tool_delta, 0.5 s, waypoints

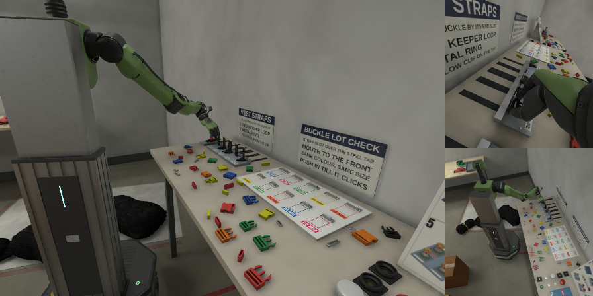R -28 372 1303, 29 95 13, 50 -4 -86, 10, tips 15 29 124, 15 64 125, 6 45 63, -10 43 55. Base. Camera 439, 0 32 95, 100 -1 0

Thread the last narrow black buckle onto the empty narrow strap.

R488498534504498501490t502523492i504477491m500500500r500500500 B500500500
